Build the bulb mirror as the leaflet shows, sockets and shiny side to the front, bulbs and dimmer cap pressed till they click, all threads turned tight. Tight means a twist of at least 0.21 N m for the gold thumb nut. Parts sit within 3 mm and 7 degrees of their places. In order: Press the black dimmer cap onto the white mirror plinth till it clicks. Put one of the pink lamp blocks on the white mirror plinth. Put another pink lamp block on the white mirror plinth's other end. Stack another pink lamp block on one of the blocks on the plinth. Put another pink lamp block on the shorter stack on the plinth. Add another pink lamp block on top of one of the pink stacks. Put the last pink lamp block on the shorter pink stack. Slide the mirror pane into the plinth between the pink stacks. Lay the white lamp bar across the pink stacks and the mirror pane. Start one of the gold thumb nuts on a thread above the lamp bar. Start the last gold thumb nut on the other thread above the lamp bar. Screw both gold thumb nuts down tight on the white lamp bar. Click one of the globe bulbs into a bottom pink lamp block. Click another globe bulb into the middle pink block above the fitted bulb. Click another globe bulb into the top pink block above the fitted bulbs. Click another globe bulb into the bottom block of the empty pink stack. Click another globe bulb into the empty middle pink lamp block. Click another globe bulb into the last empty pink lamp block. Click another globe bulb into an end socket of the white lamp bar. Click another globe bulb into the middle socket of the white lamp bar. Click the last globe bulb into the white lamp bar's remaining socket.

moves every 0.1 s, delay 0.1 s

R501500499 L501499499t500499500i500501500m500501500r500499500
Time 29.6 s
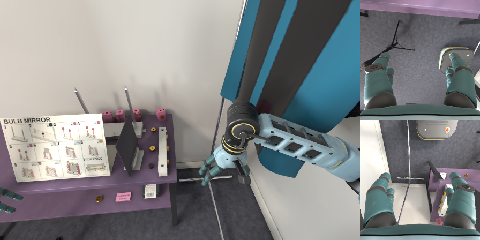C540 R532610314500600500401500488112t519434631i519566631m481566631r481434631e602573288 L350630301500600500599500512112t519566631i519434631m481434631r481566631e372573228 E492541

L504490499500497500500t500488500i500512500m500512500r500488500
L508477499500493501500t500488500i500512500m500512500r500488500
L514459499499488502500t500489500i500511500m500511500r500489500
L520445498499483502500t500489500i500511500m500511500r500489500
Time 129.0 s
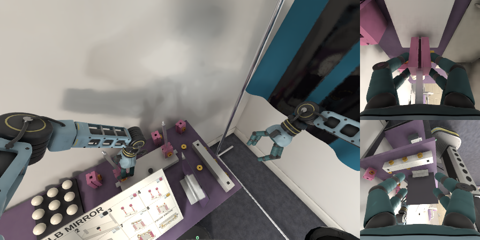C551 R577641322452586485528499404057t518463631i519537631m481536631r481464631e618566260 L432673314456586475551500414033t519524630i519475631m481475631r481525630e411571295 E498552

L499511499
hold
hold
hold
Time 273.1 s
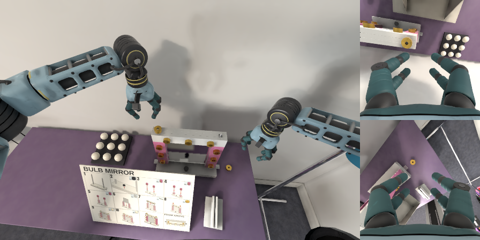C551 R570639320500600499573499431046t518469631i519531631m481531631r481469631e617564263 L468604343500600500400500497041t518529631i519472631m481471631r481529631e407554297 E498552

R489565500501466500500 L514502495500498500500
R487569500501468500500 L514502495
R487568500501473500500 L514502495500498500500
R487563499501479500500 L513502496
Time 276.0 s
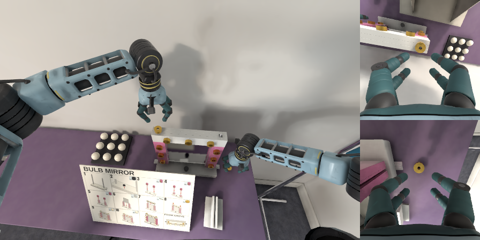C551 R562683321500600500599500490046t518469631i519531631m481531631r481469631e604584273 L477605340500600500400500493041t518529631i519472631m481471631r481529631e413555299 E498552

R497527498
R498528499
R499526499
R499522499
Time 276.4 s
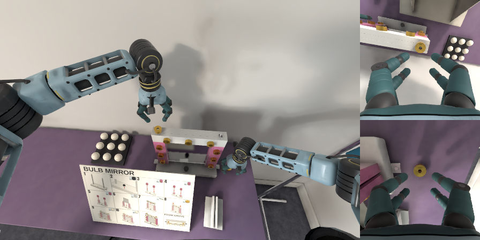C551 R562691321500600500599500490046t518469631i519531631m481531631r481469631e600588274 L477605340500600500400500493041t518529631i519472631m481471631r481529631e413555299 E498552

R499514499
R499506499
hold
hold
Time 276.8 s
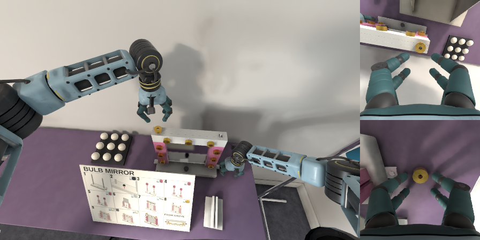C551 R562697321500600500599500490046t518469631i519531631m481531631r481469631e596591275 L477605340500600500400500493041t518529631i519472631m481471631r481529631e413555299 E498552

Rt500506500i500494500m500494500r500506500
Rt500512500i500488500m500488500r500512500
Rt500512500i500488500m500488500r500512500
Rt500511500i500489500m500489500r500511500
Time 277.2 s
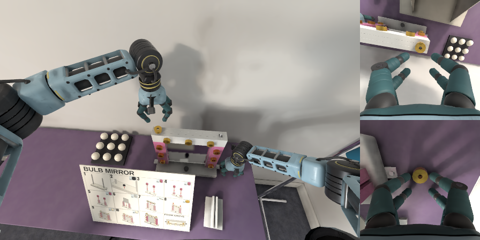C551 R562697321500600500599500490031t518477631i519524631m481524631r481476631e596591274 L477605340500600500400500493041t518529631i519472631m481471631r481529631e413555299 E498552

Rt500502500i500495499m500496499r500504499
Rt500504498i500490496m500494497r500506497
Rt500506496i500486494m500492496r500508496
Rt500507497i500487495
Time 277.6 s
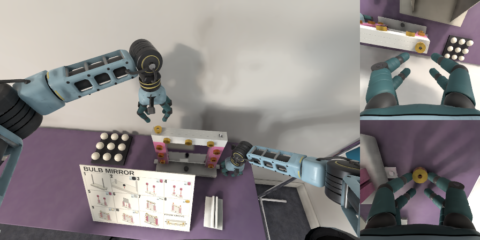C551 R562697321500600500599500490025t518479631i519521631m481515629r481485629e596591275 L477605340500600500400500493041t518529631i519472631m481471631r481529631e413555299 E498552

Rt500510497i500486496m500493498r500507498
hold
hold
Rt500508498i500488496m500501501r500499501
